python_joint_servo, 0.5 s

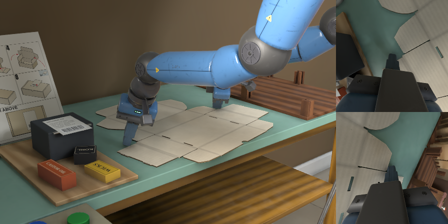R joints -11 22 53 -38 -57 -10, 632 -225 19, 44 -44 -78, 46 -64 62, 0. L joints -4 20 62 -2 -58 -41, 632 187 19, 39 0 -92, -65 -70 -28, 0. Torso joints 713. Base. Camera -181 964 466, 62 -72 -32, -76 -65 0
right.servo_j([-0.194, 0.377, 0.925, -0.665, -1.003, -0.181])
right.gripper.move(0.000)
left.servo_j([-0.061, 0.341, 1.084, -0.027, -1.021, -0.721])
left.gripper.move(0.000)
torso.move(0.713)
base.move(0.000, 0.000, 0.000)

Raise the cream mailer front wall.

right.servo_j([-0.239, 0.267, 1.088, -0.649, -1.079, -0.183])
left.servo_j([-0.037, 0.239, 1.231, -0.016, -1.070, -0.749])
